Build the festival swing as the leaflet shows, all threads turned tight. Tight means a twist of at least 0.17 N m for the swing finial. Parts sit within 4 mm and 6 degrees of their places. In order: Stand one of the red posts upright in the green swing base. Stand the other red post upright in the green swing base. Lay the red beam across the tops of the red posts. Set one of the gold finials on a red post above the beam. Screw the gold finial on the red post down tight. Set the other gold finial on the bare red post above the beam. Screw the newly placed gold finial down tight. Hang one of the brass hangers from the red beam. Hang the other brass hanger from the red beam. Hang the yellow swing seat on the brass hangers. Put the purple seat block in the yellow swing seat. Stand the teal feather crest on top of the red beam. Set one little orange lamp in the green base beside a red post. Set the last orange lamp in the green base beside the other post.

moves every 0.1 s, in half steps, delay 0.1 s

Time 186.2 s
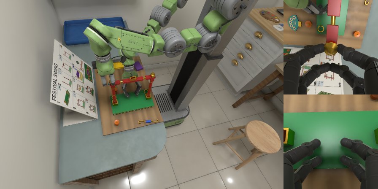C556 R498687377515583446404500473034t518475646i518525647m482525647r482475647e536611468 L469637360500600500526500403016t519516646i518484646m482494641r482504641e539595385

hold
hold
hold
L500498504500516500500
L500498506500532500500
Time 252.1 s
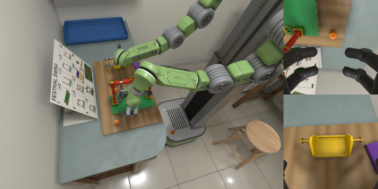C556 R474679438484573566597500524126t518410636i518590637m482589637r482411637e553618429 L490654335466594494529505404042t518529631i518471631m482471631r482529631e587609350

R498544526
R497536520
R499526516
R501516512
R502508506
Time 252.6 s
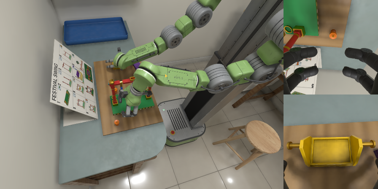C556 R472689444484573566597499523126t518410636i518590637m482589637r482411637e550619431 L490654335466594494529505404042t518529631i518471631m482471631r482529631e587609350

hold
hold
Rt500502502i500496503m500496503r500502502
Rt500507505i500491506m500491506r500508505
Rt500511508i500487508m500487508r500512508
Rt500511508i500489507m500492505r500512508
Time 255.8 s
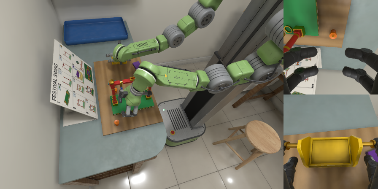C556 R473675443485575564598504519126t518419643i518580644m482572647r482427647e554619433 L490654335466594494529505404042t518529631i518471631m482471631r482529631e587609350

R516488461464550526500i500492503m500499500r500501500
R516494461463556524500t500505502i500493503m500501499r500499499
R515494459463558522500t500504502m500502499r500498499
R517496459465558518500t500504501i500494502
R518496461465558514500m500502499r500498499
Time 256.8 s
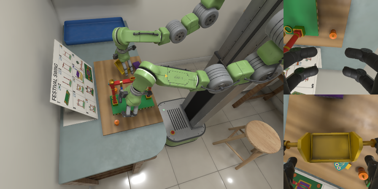C556 R481670420497599516555515418126t518419643i518580643m482573647r482426646e556614436 L490654335466594494529505404042t518529631i518471631m482471631r482529631e587609350

R518496461470564494500i500491504
R516496461471562490500i500492503m500501500r500499500
R516496461473562488500t500505502i500494503r500498500
R518496461473562484500t500504501m500503499r500497499
R518496461475562482500
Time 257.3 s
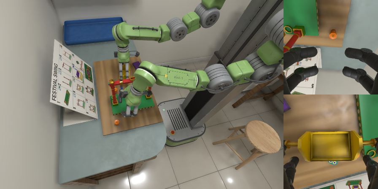C556 R485669408505599488498488401126t518419643i518580643m482571648r482428647e556612438 L490654335466594494529505404042t518529631i518471631m482471631r482529631e587609350

R516498461475560478500t500503501i500494502m500502499r500498499
R516498461476560473500m500502499
R517498459476558469500i500495502
R517498459478556467500t500504502
R516498461478556465500t500506503i500493503m500497501r500503501
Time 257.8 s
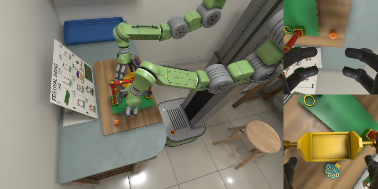C556 R490669396512591461440475424126t518419642i518580643m482574646r482426646e557610440 L490654335466594494529505404042t518529631i518471631m482471631r482529631e587609350

R516496461480554463500i500491504m500496502r500504502
R518498461480550461500t500506503m500496502
R514498467484542465500
R510498475488530471500t500507503i500490505m500497501r500502501
R507498484491518481500
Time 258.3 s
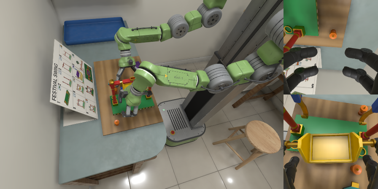C556 R494668385517577439406493465126t518420643i518580644m482570648r482429648e558609441 L490654335466594494529505404042t518529631i518471631m482471631r482529631e587609350

R506500494i500490504
Rt500505502i500491503m500501499r500499499
Rt500504502i500492503m500503499r500498499
Ri500494503m500504499r500496499
Rt500504502m500504499r500496499
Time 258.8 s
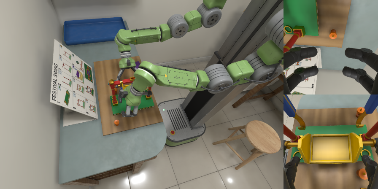C556 R495668383519573434404501473126t518419643i518580644m482569648r482430648e557609441 L490654335466594494529505404042t518529631i518471631m482471631r482529631e587609350

R502498498i500495503m500503499r500497499
R507500482t500503501r500498499
R510500465i500494502
R511500459m500501499r500499499
R511500459500500502500
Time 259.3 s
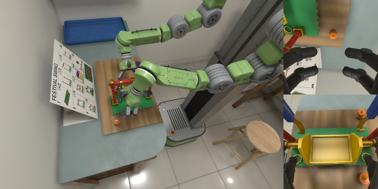C556 R496669379519573434404501473126t518419643i518581644m482573647r482425647e558609440 L490654335466594494529505404042t518529631i518471631m482471631r482529631e587609350

R510502467t500504502i500493503m500499500r500502500
R509504477t500507503i500489505m500494502r500506502
R505510490t500508504i500488505m500493503r500507503
R502514498t500507503i500490504m500495502r500504502
R502508502i500491503m500499500r500501500
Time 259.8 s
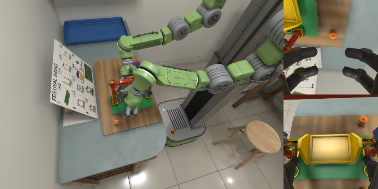C556 R498670371518573434404500473126t518419643i518579644m482569648r482430648e558610437 L490654335466594494529505404042t518529631i518471631m482471631r482529631e587609350

Rt500506502i500492503m500502499r500498499
R502500502t500505502i500493503m500503499r500497499
Rt500504502i500494503m500504499r500496499
Rt500503501i500495502m500502499r500498499
Rt500501500i500498501m500499500r500501500
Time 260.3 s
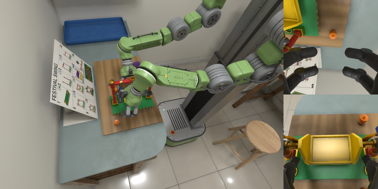C556 R497672371518573434404500473126t518420643i518580643m482570648r482429647e558610437 L490654335466594494529505404042t518529631i518471631m482471631r482529631e587609350

Rt500499500i500500499
Rt500499500i500501499m500500501r500500501
Rt500499500i500502499m500502500r500499500
Rt500498498i500503498m500503499r500498499
Rt500496496i500505496m500507496r500493496
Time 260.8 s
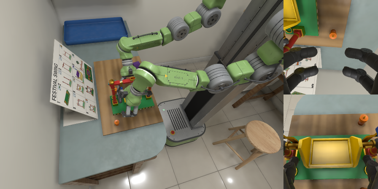C556 R497672371518573434404500473126t518418642i518582642m482571648r482428648e558610437 L490654335466594494529505404042t518529631i518471631m482471631r482529631e587609350

Rt500495497i500507495m500511494r500489494
Rt500498499i500505497m500511494r500490494
Rt500501500i500501499r500493496
Rt500502501i500498502
hold
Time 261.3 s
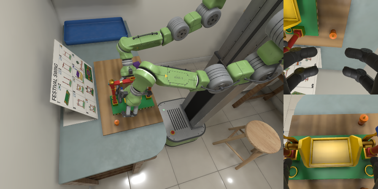C556 R497672371518573434404500473126t518414639i518587638m482583641r482417641e558610437 L490654335466594494529505404042t518529631i518471631m482471631r482529631e587609350

Ri500497502
Ri500498501
hold
hold
R499488516t500506504i500495504m500494504r500506504
R492476535t500512507i500489507m500489506r500511506
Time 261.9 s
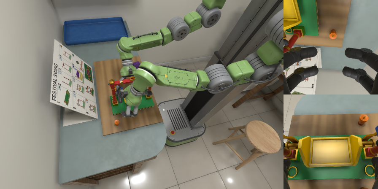C556 R497671372518573434404500473126t518415640i518584640m482584641r482416641e558610437 L490654335466594494529505404042t518529631i518471631m482471631r482529631e587609350

R487464555t500512505i500488505m500488505r500512505
R484456569502498500500t500510503i500486503m500488503r500512503
R487458581504498502500t500506501i500488501m500490501r500510501
R492466589508498503500t500503500i500488500m500488500r500512500
R506488592518496507500t500503500i500488500m500489500r500512500
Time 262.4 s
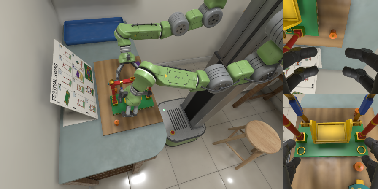C556 R493662389518575436404499472118t518431647i518565647m482566647r482434647e558607443 L490654335466594494529505404042t518529631i518471631m482471631r482529631e587609350

R518510589529492512500t500506500i500488500m500489500r500512500e527506514
R526522587533490514500t500510500i500488500m500488500r500512500e535512512
R526524587533490514500t500510500i500488500m500488500r500512500e537512510
R526524587533492514500t500510500i500489500m500488500r500512500e539512510
R528526586535492512500t500509500i500495500m500495500r500505500e539516508 Le498498500
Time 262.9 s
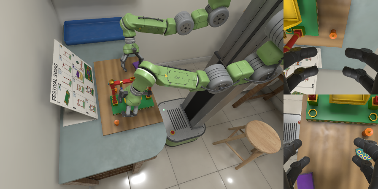C556 R498666414511590458406496465088t518443647i518547646m482547647r482453646e566608447 L490654335466594494529505404042t518529631i518471631m482471631r482529631e587609350

R525526585535490512500t500509500i500496500m500495500r500504500
R525528585535490512500t500510500
R527526582533490510500t500501500i500496500m500496500r500505500
R525524579533490508500t500509500i500482498m500482498r500518498
R520520563526492506500t500502500i500499500m500500499r500501500
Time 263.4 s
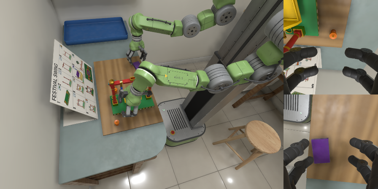C556 R504673438503599488410497456070t518454647i518540646m482540647r482460646e578613449 L490654335466594494529505404042t518529631i518471631m482471631r482529631e587609350

R515514545518494505500t500503499i500504500m500504500r500496500
R509508523512498503500t500501500i500508501m500508501r500492501
Ri500504500r500496500
R502500500t500501500
Ri500501500m500501500
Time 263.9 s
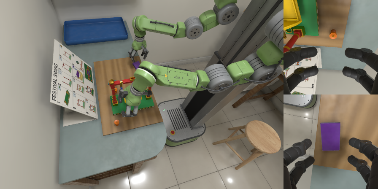C556 R506676447500600500412500453065t518459647i518540646m482540647r482460646e583615449 L490654335466594494529505404042t518529631i518471631m482471631r482529631e587609350

R502502500
R502516500
R504534500
R504548498
R502556498
R502552498
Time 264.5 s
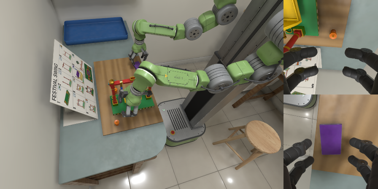C556 R506683447501600500412501453065t518459647i518541646m482541647r482459646e583617449 L490654335466594494529505404042t518529631i518471631m482471631r482529631e587609350

R502542500
R504532500
R504522500
R502510500
hold
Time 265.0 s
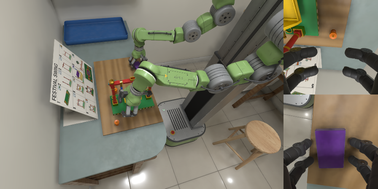C556 R506694446501600500412501453065t518459647i518541646m482541647r482459646e582621449 L490654335466594494529505404042t518529631i518471631m482471631r482529631e587609350

hold
Rt500503500i500497500m500497500r500503500
Rt500505500i500495500m500495500r500505500
Rt500505500i500495500m500495500r500505500
Rt500505500i500495500m500495500r500505500
Rt500505500i500495500m500495500r500505500
